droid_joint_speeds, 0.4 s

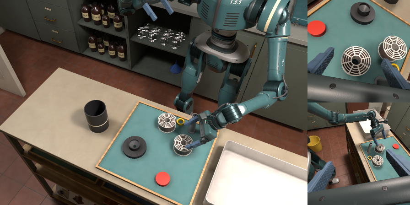R joints 41 53 4 131 -64 89 -27, 324 -168 1274, 18 82 -54, 97 -5 25, 110. L joints 35 26 -25 84 -118 70 -36, 586 145 964, 39 -58 -71, -83 -56 1, 100. Torso joints 489. Base. Camera 1188 380 1932, -53 -36 -77, -57 82 1

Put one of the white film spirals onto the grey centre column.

[0.00, 0.00, 0.00, 0.00, 0.00, 0.00, 0.00, 0.00, -0.04, -0.02, -0.02, -0.08, 0.00, -0.09, -0.09, 0.09, 0.000, 0.000, 0.000, 0.000]
